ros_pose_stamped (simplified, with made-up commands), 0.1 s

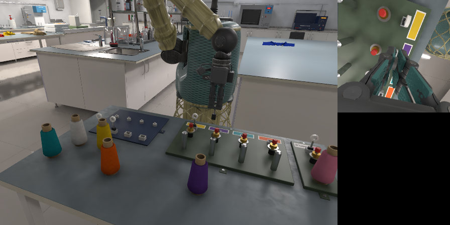R 606 18 147, 1 -1 -100, -98 20 -1, 7. Camera 1363 -63 455, -90 -12 -43, -14 99 3
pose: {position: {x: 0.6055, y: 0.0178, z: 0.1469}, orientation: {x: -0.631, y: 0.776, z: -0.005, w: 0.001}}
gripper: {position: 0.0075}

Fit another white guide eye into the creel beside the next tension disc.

pose: {position: {x: 0.6010, y: 0.0404, z: 0.1182}, orientation: {x: -0.631, y: 0.776, z: -0.002, w: 0.004}}
gripper: {position: 0.0000}
